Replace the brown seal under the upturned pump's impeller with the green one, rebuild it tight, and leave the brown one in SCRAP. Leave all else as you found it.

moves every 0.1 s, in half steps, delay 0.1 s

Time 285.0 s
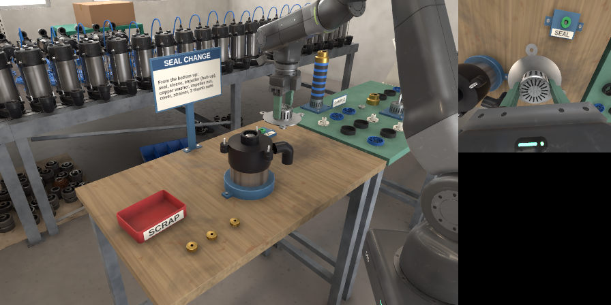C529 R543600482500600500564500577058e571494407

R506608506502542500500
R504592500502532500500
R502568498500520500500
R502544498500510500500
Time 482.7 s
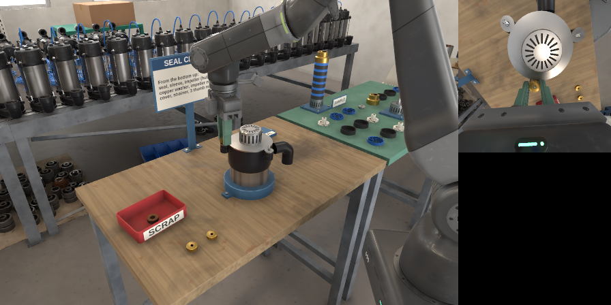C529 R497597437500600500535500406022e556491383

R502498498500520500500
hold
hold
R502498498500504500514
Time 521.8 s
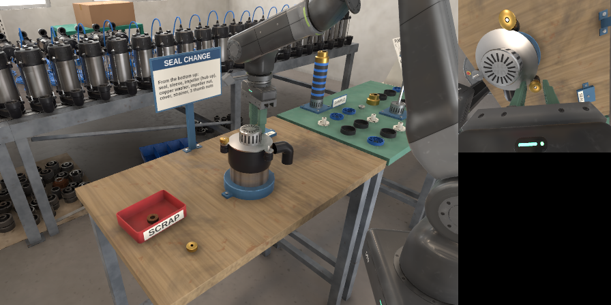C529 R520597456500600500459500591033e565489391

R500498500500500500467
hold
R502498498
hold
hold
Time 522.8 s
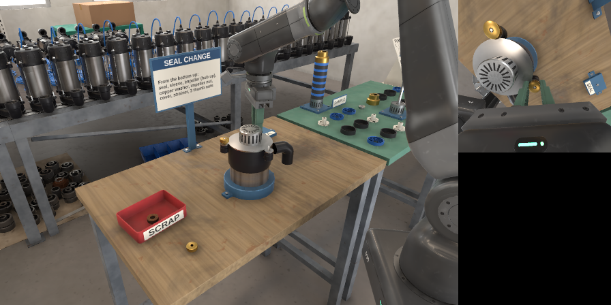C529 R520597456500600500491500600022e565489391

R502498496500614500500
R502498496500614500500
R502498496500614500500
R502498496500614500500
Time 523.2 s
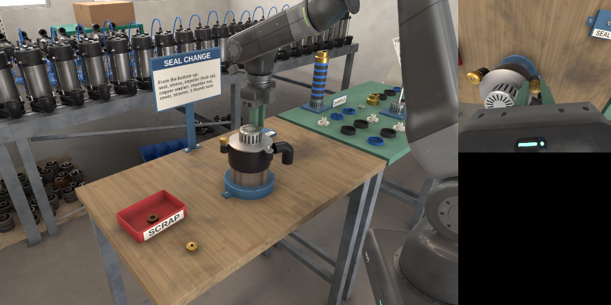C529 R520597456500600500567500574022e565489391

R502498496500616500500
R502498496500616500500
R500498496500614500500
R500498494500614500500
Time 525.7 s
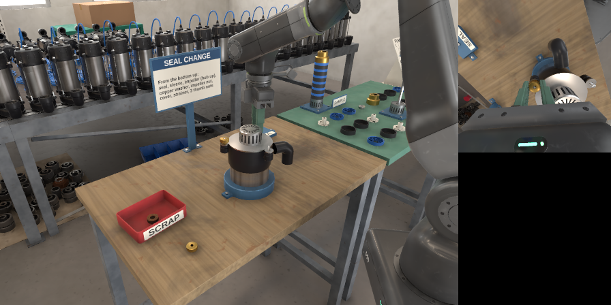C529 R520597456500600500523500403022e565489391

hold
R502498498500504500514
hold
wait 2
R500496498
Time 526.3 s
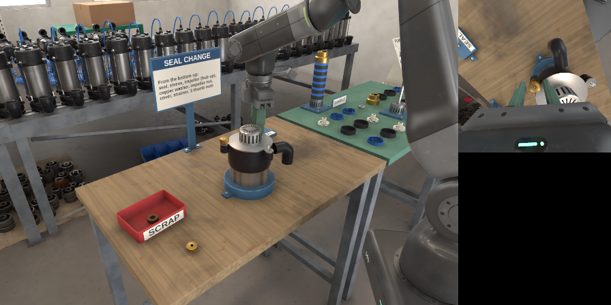C529 R521597456500600500522500402036e565489391

R500480498500498500500
R500458494500492500500
R494440484500470500500
R486430470500448500500
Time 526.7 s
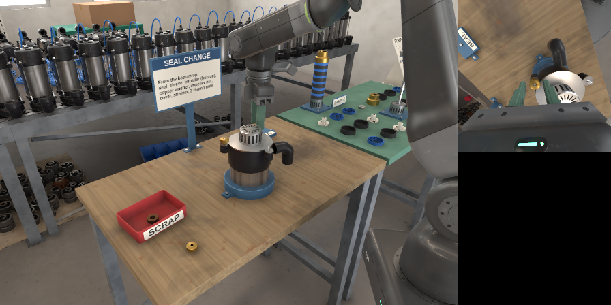C529 R520593456500600500524500403036e566488390

R473442446500432500500
R461462421500422500500
R452488403500414500500
R446508395500410500500
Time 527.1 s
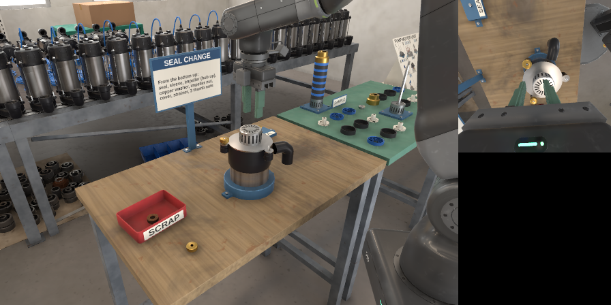C529 R515582445500600500566500424036e570484381

R446524393500408500500
R446534393500408500500
R448542397498408500500
R450550399498408500500
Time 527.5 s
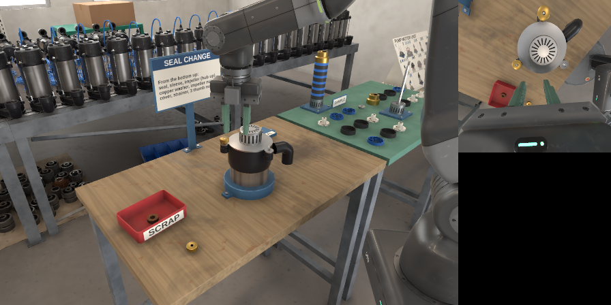C529 R503586423500600501598500483036e568483373

R450554401498406500500
R452558403500406500500
R452562407500408502500
R453568409498408502500
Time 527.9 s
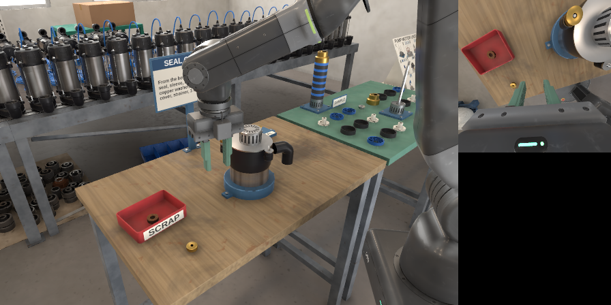C529 R492598402501600501587499550036e559486367

R457574415498408500500
R461578423500410500500
R471574440500422500500
R481566460498438500500
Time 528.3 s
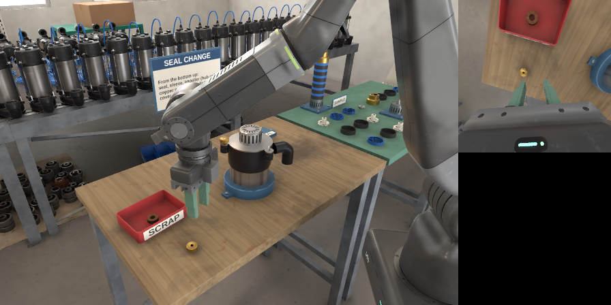C529 R482614383501600501536499593036e546492361

R492550480498462502500
R498532494500482502500
R502514500
R502504500
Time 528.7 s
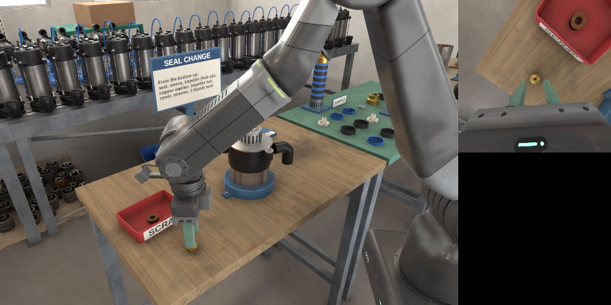C529 R480625378500600500505500600036e538497359

hold
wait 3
R502498502
hold
hold
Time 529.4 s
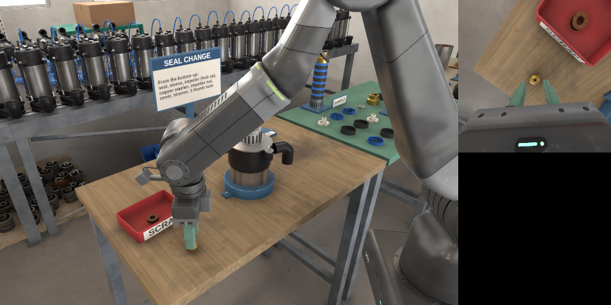C529 R480626378500600501505499600036e538498359

hold
R500518502
R498534504
R498536502
R500524500
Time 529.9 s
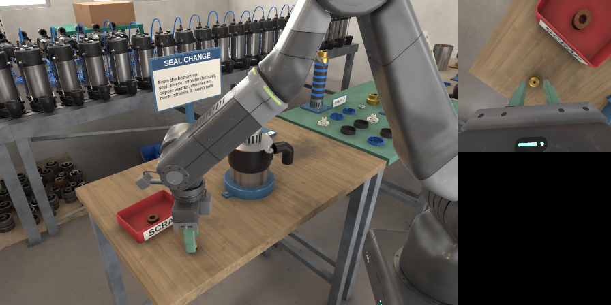C529 R479629378500600501505499600036e535500359

R502512500
hold
hold
hold
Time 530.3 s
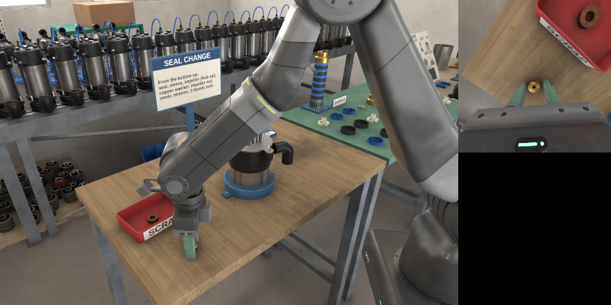C529 R479633378500600501505499600036e533501359

R502498500498500500464
hold
hold
hold
hold
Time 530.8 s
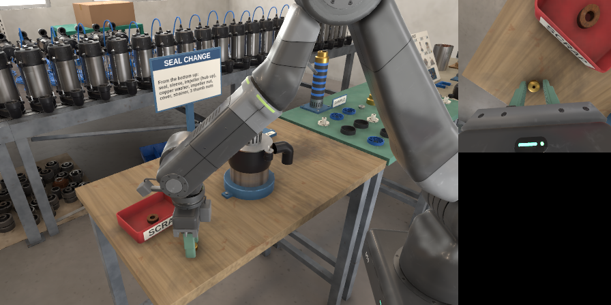C529 R479633378500600500504500600023e533501360

hold
R502490500
R502472500
R508450506500484500500
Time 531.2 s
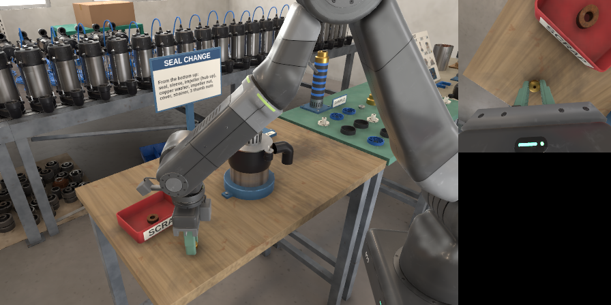C529 R479632378500600500505500600022e534501360

R518428516500456500500
R533418533500430500500
R549416551500416500500
R561420563500410500500
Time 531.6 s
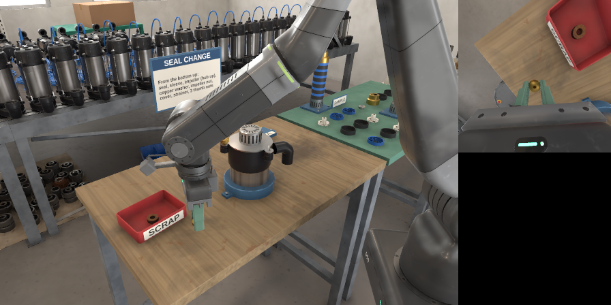C529 R484617383500600500468500595022e544494361

R567426569500406500500
R571432571502406500500
R573438575502408500500
R577442577502408500500
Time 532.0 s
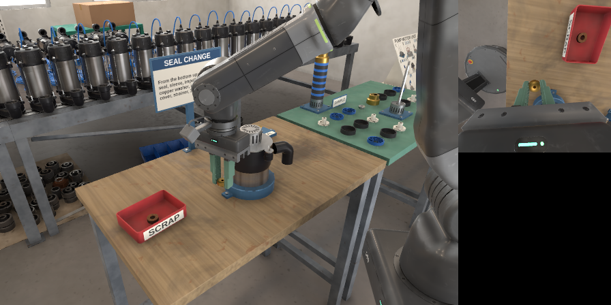C529 R498601398500600500415500553022e561485366

R577448577500406500500
R577456577500406498500
R577464579502410498500
R571476571502420500500
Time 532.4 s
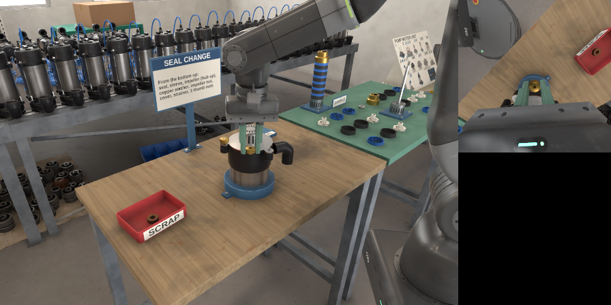C529 R514591415500600499401500487022e574481369

R557494557502436500500
R537510539502454500500
R518520518500472498500
R506518506500486500500
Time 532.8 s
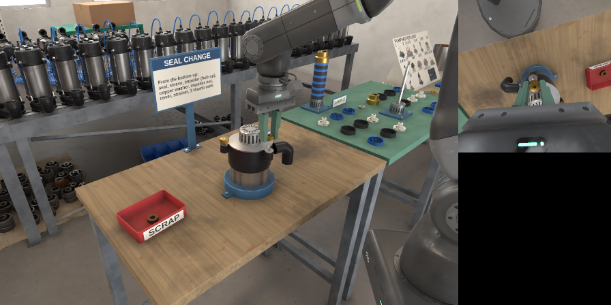C529 R525590426500600500415500447022e579480371

hold
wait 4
R500500498
hold
hold
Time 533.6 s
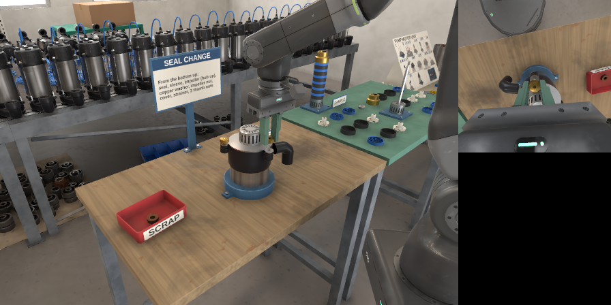C529 R525592427500600500417500444022e578480372

hold
R502502498
R502506498
R502510498
R500510498
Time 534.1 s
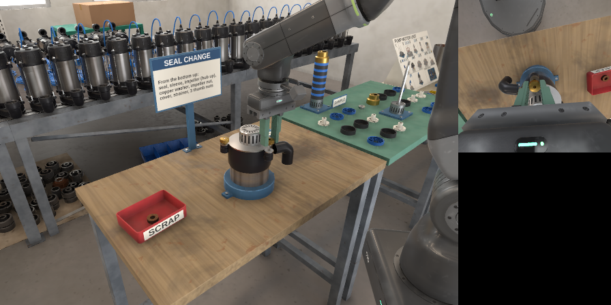C529 R525593426500600500417500444022e578480372

R500510500
R500510500
R502510498
R502506498
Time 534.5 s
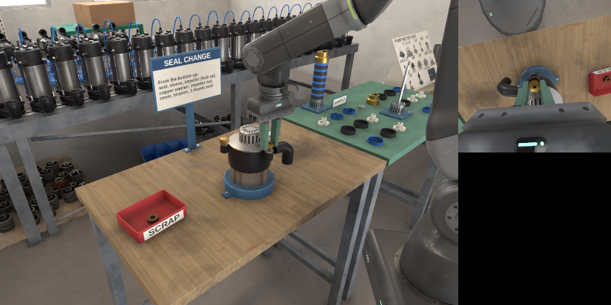C529 R525596427500600500417500444022e576481373

hold
hold
R500502498500546500500
R500502498500594500500
R500502498500612500500
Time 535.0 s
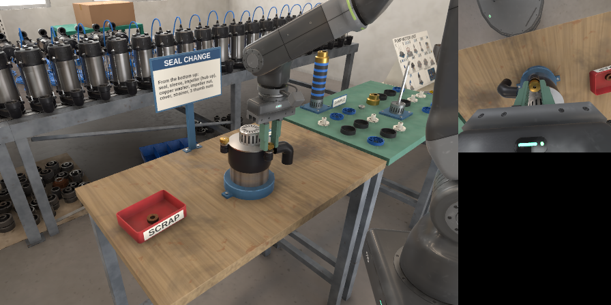C529 R525596427500600500411500455022e576481374

R502502498500614500500
R502502498500616500500
R502502498500616500500
R502502496500616500500
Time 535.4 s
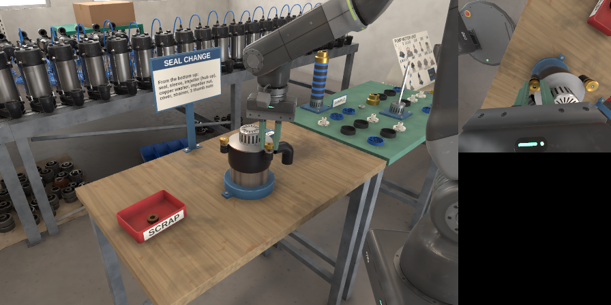C529 R525596427500600500407500536022e576481373

R500502496500616500500
R500502496500616500500
R500502496500616500500
R500502496498616500500
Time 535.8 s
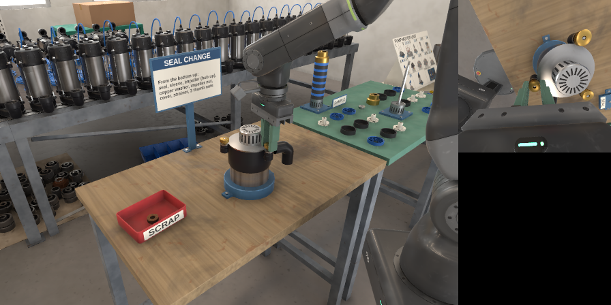C529 R525596427500600500465500594022e576481373

R500502496498614500500
R500502496500614500500
R500502496500616500500
R500502496500616500500
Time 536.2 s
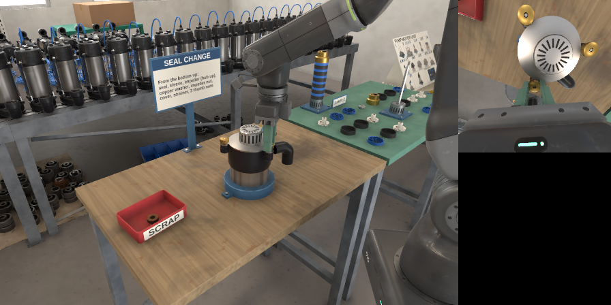C529 R525596427500600500547500588022e576481373

R500500496500616500500
R500500496500616500500
R500500496500616502500
R498500496500616502500
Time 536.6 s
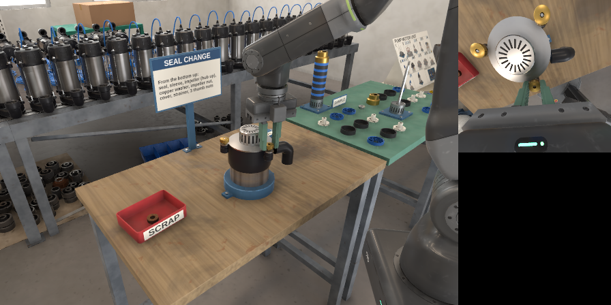C529 R525596427500600500597499523022e576481374

R498500498500616500500
R498500498500616500500
R498500498500616502500
R498500498500614502500
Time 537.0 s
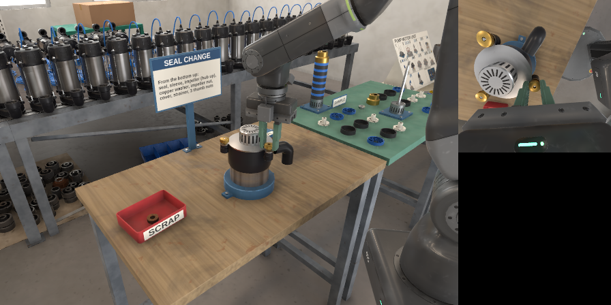C529 R525596427501600500582500442022e576481374

R498500498500614500500
R500500498500616500500
R500500498500608502500
R500500498500568500500
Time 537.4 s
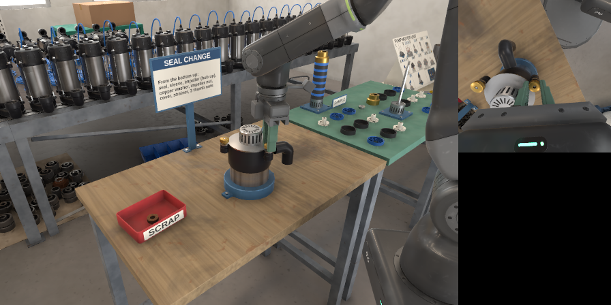C529 R525596427500600500512500401022e576481374

R500500498500526500500
hold
hold
R500500498500500500511
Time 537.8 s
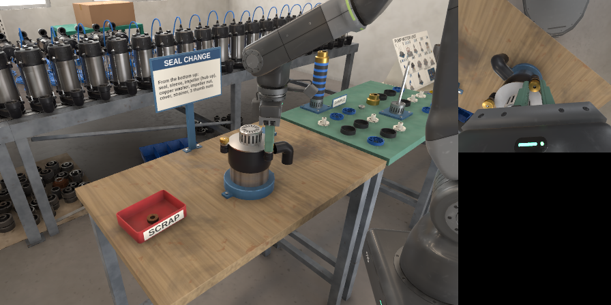C529 R525596427500600500481500402022e576481374

hold
hold
hold
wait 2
R500498500500492500500
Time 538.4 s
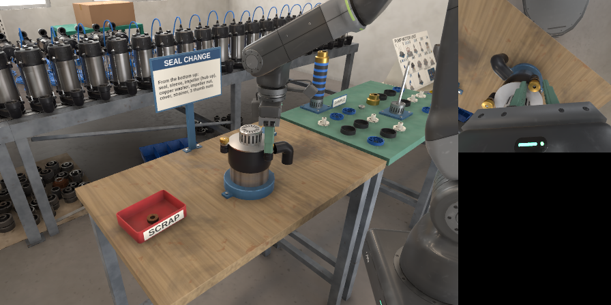C529 R525597426500600500481500402033e576481374

R500498500500452500500
R500500498500410500500
R502500498500390502500
R502500498500386502500
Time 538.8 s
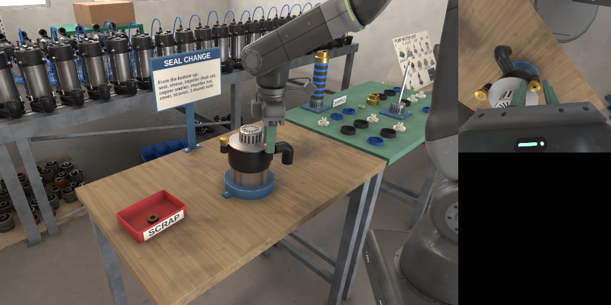C529 R525597427501600500515500401033e575481374

R502498500500386500500
R500498498500386500500
R500500498500386500500
R502500498500386500500
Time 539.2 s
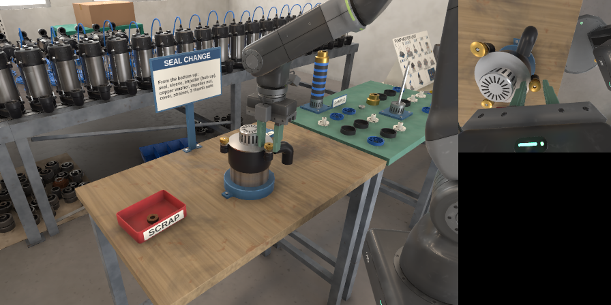C529 R525597427500600500584500445033e576481374

R502498500500386500500
R500498500500386500500
R500498498500386500500
R500500498500386500500
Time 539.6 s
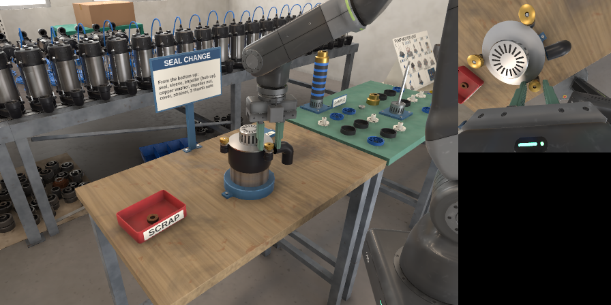C529 R525597427500600500597500526033e576481374

R502500498500386500500
R502500498500386500500
R502498498500386500500
R500498498500386500500
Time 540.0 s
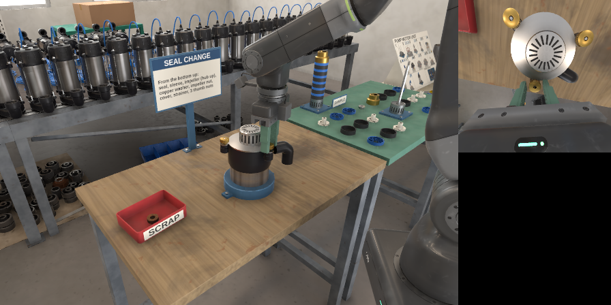C529 R525597426500600500545500589033e576481374

R500498500500386500500
R500500500500386500500
R502500498500386500500
R502500498500386500500
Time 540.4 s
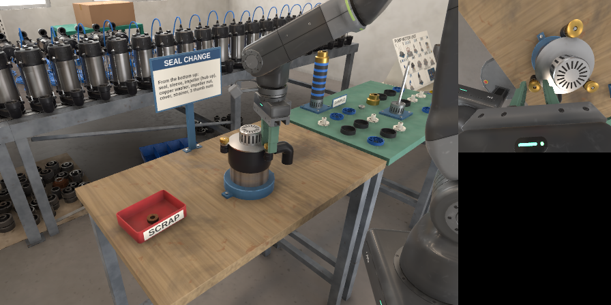C529 R525597427500600500463500593033e576481374

R502498498500386500500
R500498500500386500500
R500498498500384502500
R500500498500384502500
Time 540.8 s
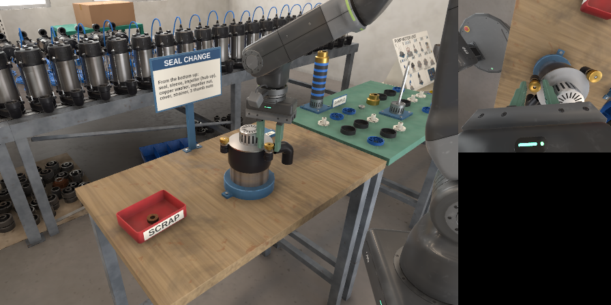C529 R525597426501600500406500534033e576481374

R502500498500386500500
R502500500500394500500
R500498500500434500500
R500498498500476500500
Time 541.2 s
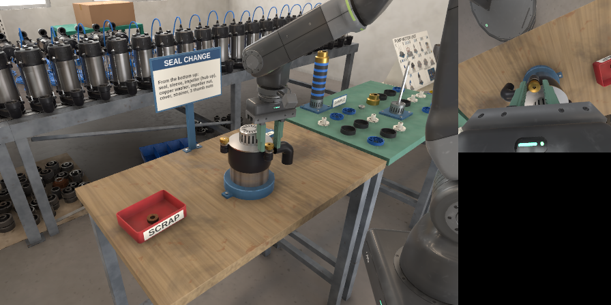C529 R525597426500600500412500453033e576481374

hold
hold
R502498500500500500467
hold
hold
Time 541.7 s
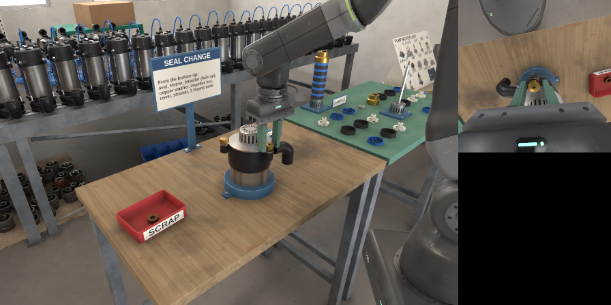C529 R525597426500600500417500444033e576481374

R500500498
hold
hold
R500500498500508500500
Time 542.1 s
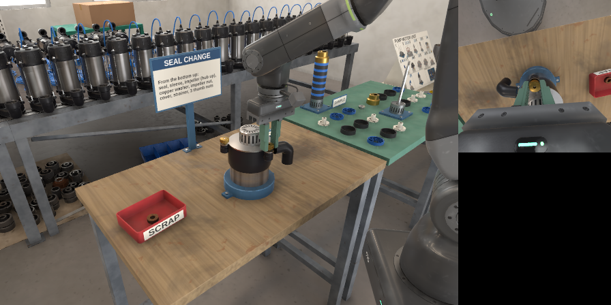C529 R525596427500600500417500444022e576481374

R500500498500548500500
R500500498502590500500
R500500498502610500500
R500500498500612500500
